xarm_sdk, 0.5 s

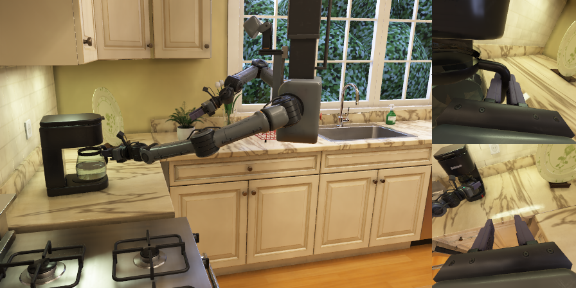R 547 -79 259, 78 38 -49, 43 -90 0, 45. L 863 262 129, 98 -16 -13, -16 -99 3, 16. Base. Camera -80 1653 589, 27 -93 -25, -96 -28 0
right.set_servo_cartesian([547.2, -78.7, 258.7, -179.8, -60.5, 25.5])
right.set_gripper_position(402)
left.set_servo_cartesian([863.3, 262.5, 129.0, 168.9, -82.2, 2.1])
left.set_gripper_position(148)
base.move(0.0, 0.0, 0.0)

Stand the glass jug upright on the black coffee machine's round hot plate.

right.set_servo_cartesian([547.9, -78.5, 259.1, -179.7, -60.5, 25.5])
left.set_servo_cartesian([874.4, 268.6, 121.6, 179.9, -82.6, -9.0])
left.set_gripper_position(1)
base.move(-0.1, -0.2, 0.0)
